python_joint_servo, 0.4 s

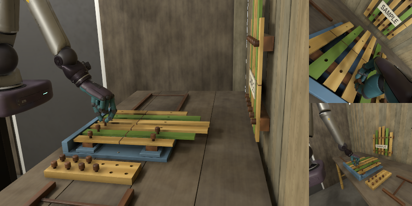R joints 8 23 10 137 9 -16 -14, 424 23 69, -2 -2 -100, 100 6 -2, 8, tips 15 35 124, 23 57 125, 6 58 124, -10 43 56, -22 42 51. Torso joints 650. Base. Camera 837 -834 362, -25 93 -26, 97 25 -5
arm.servo_j([0.143, 0.404, 0.174, 2.397, 0.164, -0.285, -0.246])
arm.gripper.move(0.008)
arm.move_thumb(0.015, 0.035, 0.124)
arm.move_index(0.023, 0.057, 0.125)
arm.move_middle(0.006, 0.058, 0.124)
arm.move_ring(-0.010, 0.043, 0.056)
arm.move_little(-0.022, 0.042, 0.051)
torso.move(0.650)
base.move(0.000, 0.000, 0.000)

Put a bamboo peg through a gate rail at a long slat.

arm.servo_j([0.145, 0.428, 0.175, 2.398, 0.159, -0.308, -0.244])
arm.gripper.move(0.000)
arm.move_thumb(0.015, 0.044, 0.121)
arm.move_index(0.023, 0.053, 0.123)
arm.move_middle(0.006, 0.053, 0.123)
arm.move_ring(-0.010, 0.044, 0.055)
arm.move_little(-0.021, 0.042, 0.051)
